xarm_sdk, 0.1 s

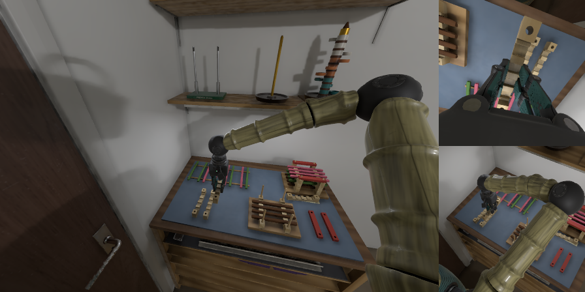R 649 -63 166, 1 0 -100, 29 96 1, 22. Base. Camera 140 -10 693, 86 -9 -51, -11 -99 0
arm.set_servo_cartesian([649.0, -63.4, 166.5, 179.6, 0.7, 163.1])
arm.set_gripper_position(163)
base.move(0.0, 0.0, 0.0)

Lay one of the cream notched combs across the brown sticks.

arm.set_servo_cartesian([633.2, -113.4, 179.0, 180.2, 0.3, 162.8])
arm.set_gripper_position(134)
